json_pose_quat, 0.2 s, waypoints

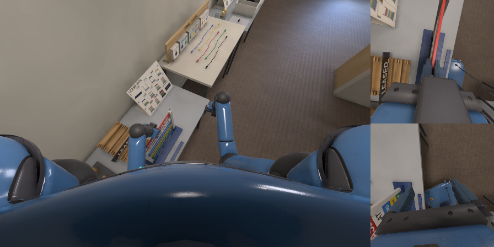R 502 -198 305, 14 2 -99, -35 -93 -7, 94. L 393 166 306, 38 -20 -90, -49 -87 -1, 9. Base. Camera 91 -2 1039, 43 -1 -90, -3 -100 0
{"right": {"position": [0.502, -0.198, 0.305], "rotation": [0.021, -0.981, 0.180, -0.068], "gripper": 0.094}, "left": {"position": [0.393, 0.166, 0.306], "rotation": [0.050, 0.943, -0.250, 0.212], "gripper": 0.009}, "base": [0.000, 0.000, 0.000]}

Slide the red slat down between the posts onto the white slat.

{"left": {"rotation": [0.050, 0.943, -0.250, 0.213], "gripper": 0.036}}
